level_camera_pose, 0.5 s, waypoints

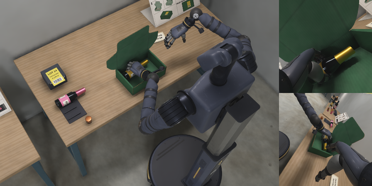R 278 1519 1272, -3 100 -1, -90 -3 -43, 96, tips 15 -12 123, 21 106 124, 4 106 126, -12 106 122, -28 104 102. L 26 1679 1185, -30 88 36, 57 47 -67, 48, tips 15 -13 124, 20 -76 125, 4 -76 126, -13 -76 122, -27 -72 109. Base. Camera 2502, 3 86 52, 100 -4 0
R570880568497600499410497457096t500500500i500500500m500500500r500500500l500500500 L507920546470588536557547433048t500500500i500500500m500500500r500500500l500500500 B500500500

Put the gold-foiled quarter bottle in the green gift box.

L506922546470588536557547433033t499461489i500520495m501513497r500504500l500502500
